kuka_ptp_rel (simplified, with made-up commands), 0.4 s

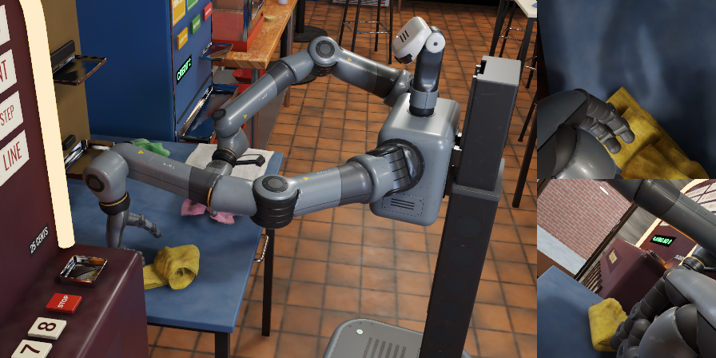R joints 114 19 -113 72 -138 -32 -108, 498 257 841, -2 53 -85, -5 85 53, 0, tips 24 43 81, 23 47 124, 6 44 75, -13 40 67. L joints 65 70 -51 58 93 -106 45, 567 464 850, -56 -51 -65, -48 -44 76, 51, tips 17 -13 123, 27 -80 124, 6 -80 125, -16 -80 121. Torso joints 473. Base. Camera -99 1521 1705, 29 -83 -48, -94 -35 3

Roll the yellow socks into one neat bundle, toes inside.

R: PTP_REL {A1 0.05, A2 0.09, A3 0.04, A4 0.17, A5 0.04, A6 0.09, A7 -0.09}
L: PTP_REL {A1 -1.65, A2 2.58, A3 0.77, A4 5.24, A5 0.26, A6 1.60, A7 2.08}
L: GRIP(58.2)
L: SET_thumb({thumb_x 0.0, thumb_y 4.1, thumb_z -0.1})
L: SET_index({index_x 0.0, index_y -3.7, index_z -0.2})
L: SET_middle({middle_x 0.0, middle_y -3.7, middle_z 0.0})
L: SET_ring({ring_x -0.5, ring_y -3.6, ring_z 0.2})
